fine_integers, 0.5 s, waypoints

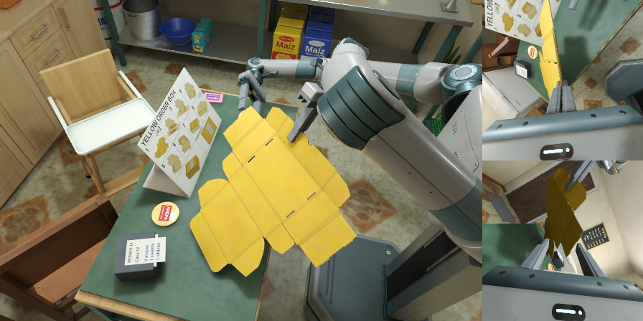R 679 -184 227, -12 99 0, 55 7 83, 70. L 514 -32 324, 34 31 -89, -64 -61 -46, 3. Base. Camera 524 606 1004, 13 -60 -79, -97 -24 2
67858,-18427,22724,-4458,-18752,-18074,7031,51444,-3220,32364,-24743,10684,-2766,259,0,0,0

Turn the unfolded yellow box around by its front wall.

66838,-17564,21261,-4465,-18757,-18071,7031,47365,-3077,32663,-20265,16160,-5349,16,7,-7,-2
